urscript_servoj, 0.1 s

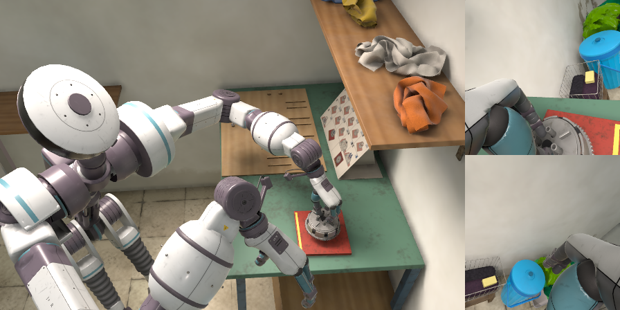R joints 108 14 -58 105 52 -114 70, 687 100 458, 0 1 -100, 100 0 0, 119, tips 21 -14 152, 30 130 154, 6 130 155. L joints -7 64 30 117 62 -60 10, 543 565 114, 1 1 -100, -100 6 -1, 7, tips 22 -38 153, 23 -78 154, 9 -54 91. Torso joints 474. Base. Camera 959 -336 1351, -50 52 -69, 75 66 -4
servoj([1.8888, 0.2517, -1.0172, 1.8287, 0.9020, -1.9817, 1.2257]) # right
rq_move(0) # right
set_thumb([0.021, -0.014, 0.152]) # right
set_index([0.030, 0.130, 0.154]) # right
set_middle([0.006, 0.130, 0.155]) # right
servoj([-0.1274, 1.1169, 0.5242, 2.0366, 1.0771, -1.0410, 0.1732]) # left
rq_move(239) # left
set_thumb([0.022, -0.038, 0.153]) # left
set_index([0.023, -0.078, 0.154]) # left
set_middle([0.009, -0.054, 0.091]) # left
set_torso([0.474])
set_base([0.000, 0.000, 0.0000])

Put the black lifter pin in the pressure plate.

servoj([-0.1282, 1.1216, 0.5427, 2.0443, 1.0872, -1.0574, 0.1755]) # left
rq_move(247) # left
set_thumb([0.022, -0.040, 0.153]) # left
set_index([0.024, -0.076, 0.154]) # left
set_middle([0.009, -0.054, 0.087]) # left
set_base([0.000, 0.000, 0.0001])
